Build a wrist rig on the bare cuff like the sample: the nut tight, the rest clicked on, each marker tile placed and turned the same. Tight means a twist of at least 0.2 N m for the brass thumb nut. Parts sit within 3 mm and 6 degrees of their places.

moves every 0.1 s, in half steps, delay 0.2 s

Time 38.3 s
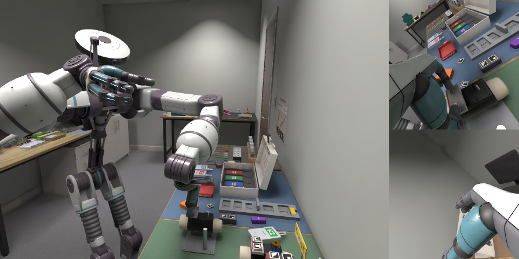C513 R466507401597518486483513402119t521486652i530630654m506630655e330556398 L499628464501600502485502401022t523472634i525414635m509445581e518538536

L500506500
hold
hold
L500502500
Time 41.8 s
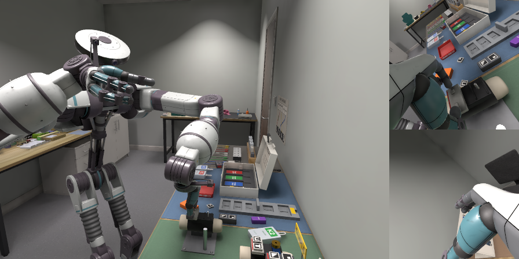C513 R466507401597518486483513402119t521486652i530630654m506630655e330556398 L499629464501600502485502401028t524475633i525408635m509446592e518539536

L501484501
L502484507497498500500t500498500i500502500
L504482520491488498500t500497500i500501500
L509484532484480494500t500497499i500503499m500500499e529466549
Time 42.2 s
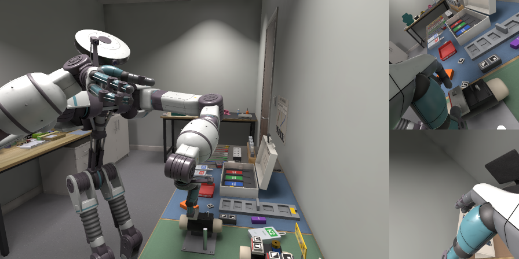C513 R466507401597518486483513402119t521486652i530630654m506630655e330556398 L499626465501600501486502401027t524475633i525409635m509445593e519537537

L513492543481472494500t500499500i500501500m499500500e530454556
L513500546484468494500e528468559
L513510546489466498500t500496499i501504499m500501498e526496558
L514516542494468500500t499500500i500501500m500500501
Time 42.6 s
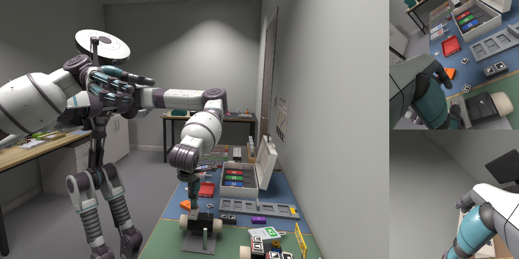C513 R466507401597518486484513402119t521486652i530630654m506630655e330556398 L501625472507599490504490401024t524472633i525411635m508445592e525530548

L514520539497466503500t500499500i500502500m500500501
L514522536499466504500t500495499i500505499m500500498
L512528535498466506500t500499500i500501500m501500500
L512532532498466506500t500501501i500499501m500500501e514524542
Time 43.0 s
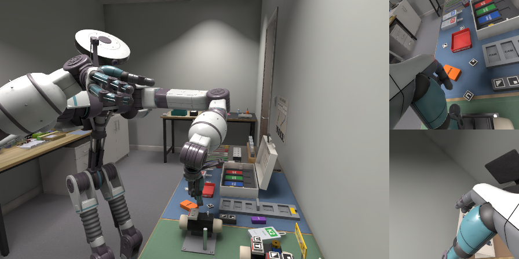C513 R466507401597518486483513402119t521486652i530630654m506630655e330556398 L504628480509599489527487405019t524470633i525414634m508446592e529533558

L510536528499468510500t500503501e511530539
L513538522501468517500e508550542
L511540515500470524500i500499500e505560539
L509538511500474527500
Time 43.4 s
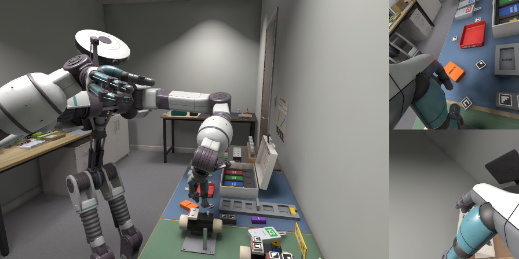C513 R466507401597518486483513402119t521486652i530630654m506630655e330556398 L506635486505599490550489414021t524470633i525414635m508446593e532541567

L506528505499480526500
L504518501498486520500
L501508499499492510500
L500504500
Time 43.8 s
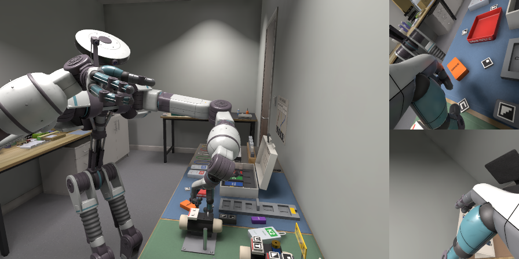C513 R466507401597518486483513402119t521486652i530630654m506630655e330556398 L507641487489599489564499423021t524471633i525413635m508446593e532550572

L500500500500500500500
L500500500
L500502500
L499516499
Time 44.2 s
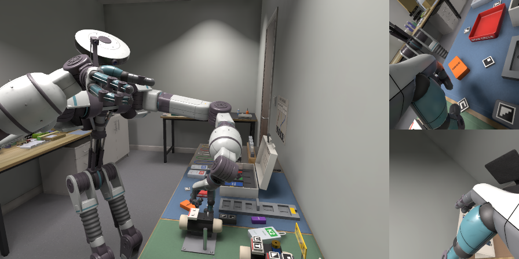C513 R466507401597518486483513402119t521486652i530630654m506630655e330556398 L507642487488599489565500424021t524471633i525413635m508446593e532551573

L497532497500500503500
L494544495
L495546493e492520485
L497538495
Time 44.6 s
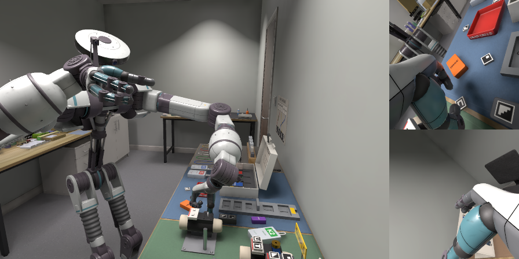C513 R466507401597518486483513402119t521486652i530630654m506630655e330556398 L506648487486598490565501424021t524471633i525413635m508446593e531555571

L497524497
L497514500
L500508500
L500504500
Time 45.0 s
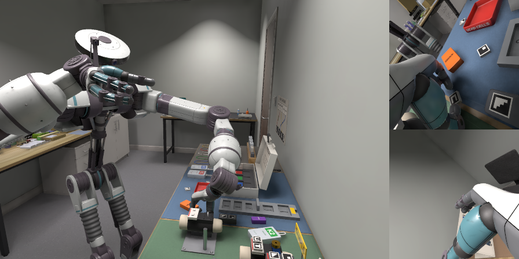C513 R466507401597518486483513402119t521486652i530630654m506630655e330556398 L505653486486598490565501424021t524471633i525413635m508446593e530557569

hold
Lt500498500i500502500
Lt500495500i501505500
hold
Li501505500
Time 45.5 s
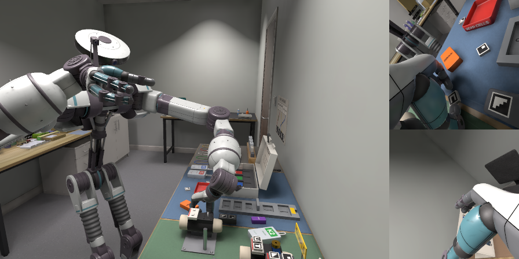C513 R466507401597518486483513402119t521486652i530630654m506630655e330556398 L505654486486599489565501424020t524470633i525414635m508446593e530557569

Li500505500
Lt500499500i500505500
Lt500498500i500505500
Lt500497500i501505500
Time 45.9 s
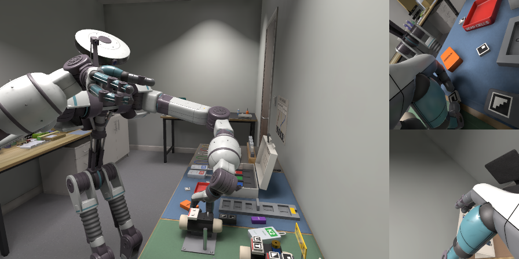C513 R466507401597518486483513402119t521486652i530630654m506630655e330556398 L505654486486599489565501424012t524466633i526421635m508446593e530557569

Lt500501500i500501500
Lt500499499i500502499m500500499
L500500500t500497498i500502498m500500496
L500494500t500496498i500504498
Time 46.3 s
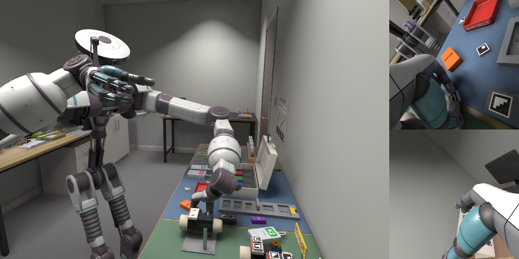C513 R466507401597518486483513402119t521486652i530630654m506630655e330556398 L505654486486599489565501424010t524465634i526424635m508446593e530557569

L500488500t500496499i501504499m500500496
L501480501m500500496
L503474503t500495498i501506498m500500496
L506466505t501494498i501506497m500500496
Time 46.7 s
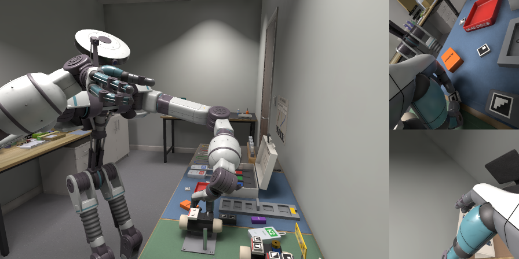C513 R466507401597518486483513402119t521486652i530630654m506630655e330556398 L505652486486598489565501424009t524464633i527424636m508445588e530556570

L506464505e508476509
L504474504t501492497i501507497m500500497
Li501508497m501500497
L500500500
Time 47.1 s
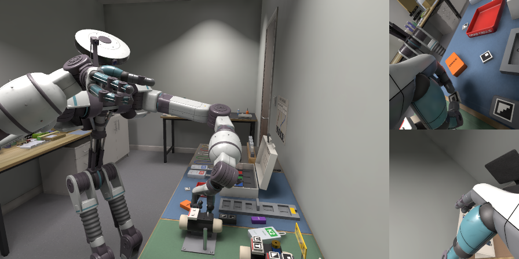C513 R466507401597518486483513402119t521486652i530630654m506630655e330556398 L506645487487599489565500424009t524464634i527424635m508445583e532552572

Lm500499497
hold
L499492499501498496500
L497480497502492491500
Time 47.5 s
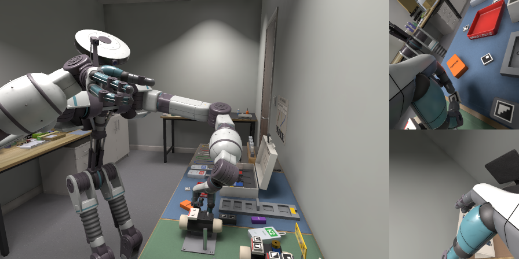C513 R466507401597518486483513402119t521486652i530630654m506630655e330556398 L507645487486599489565501424010t524464634i526424636m509445580e532552572

L495462493503484484500
L492450488504476480500
L489444479504468480500e504456498
L486448474502464486500e503462497
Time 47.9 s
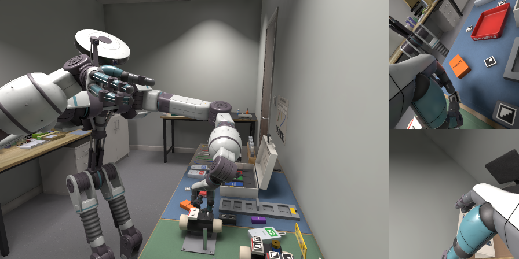C513 R466507401597518486483513402119t521486652i530630654m506630655e330556398 L506640486495599490570496429010t524464634i526424636m509444579e533547572

L485450465500462494500e501474499
L485456460499462501500e503488500
L484462454496462504500e501494499
L483472453496462507500e500500497
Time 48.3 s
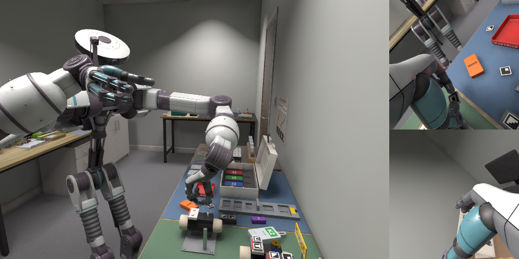C513 R466507401597518486483513402119t521486652i530630654m506630655e330556398 L504629480507599492586490449010t524464634i526424636m509444579e533541571

L483484453495462512500e499508499
L485500457494464513500
L491512474495470512500
L499514489496478507500
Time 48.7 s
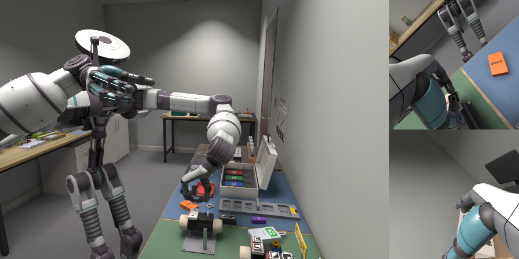C513 R466507401597518486483513402119t521486652i530630654m506630655e330556398 L500624470504600491597494475010t524464634i526424636m509444579e533543571

L503510497497488503500
L500506500
L500500500499500501500
L500500500499500501500
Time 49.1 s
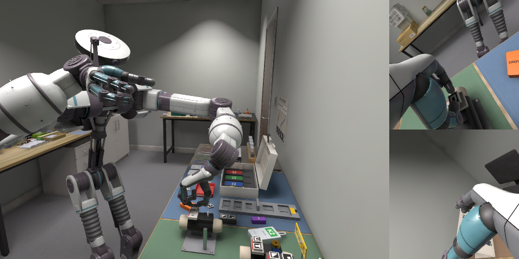C513 R466507401597518486483513402119t521486652i530630654m506630655e330556398 L499626468501600490599498488010t524464634i526424636m509444579e533545572

L500502500
L500506500
L500510500501500501500
L500512500
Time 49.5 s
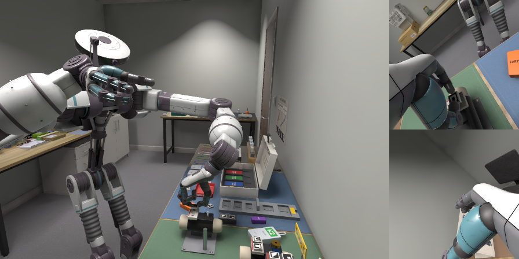C513 R466507401597518486483513402119t521486652i530630654m506630655e330556398 L499626468500599489599499488010t524464634i526424636m509444579e533546573

L500512500
L500510500
L500506500
L500504500
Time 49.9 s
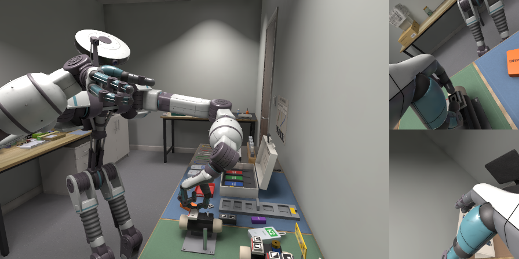C513 R466507401597518486483513402119t521486652i530630654m506630655e330556398 L499629468500600490599499488010t524464634i526424636m509444579e533548572

hold
hold
Lt501488495i502511494
L500506500t502486495i503513494
L500510500i503513493
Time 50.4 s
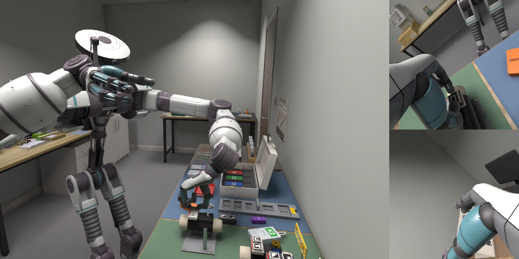C513 R466507401597518486483513402119t521486652i530630654m506630655e330556398 L499629468500600490599499488010t524464634i526424636m509444579e533548572

L500516500
L500522500
L500524500e497506495
L500524500e498504493
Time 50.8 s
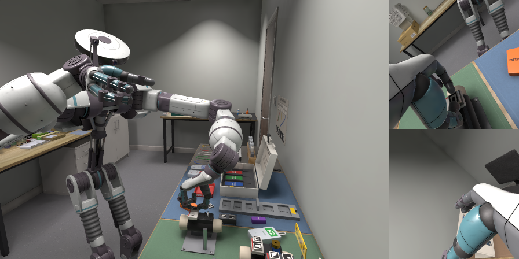C513 R466507401597518486483513402119t521486652i530630654m506630655e330556398 L499629467500599490599499488010t524464634i528424635m509444579e532548572

hold
L499514501
L499506501
L499500501
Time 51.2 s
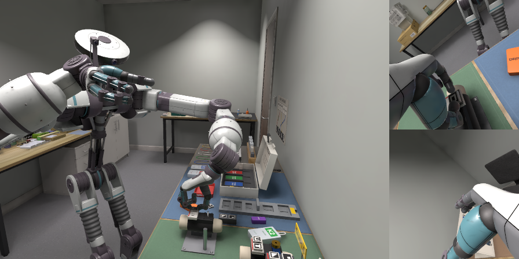C513 R466507401597518486483513402119t521486652i530630654m506630655e330556398 L499630467500599490599499488010t524464633i528424635m509444579e532547572

L499496501
L499496501
L499496501
hold
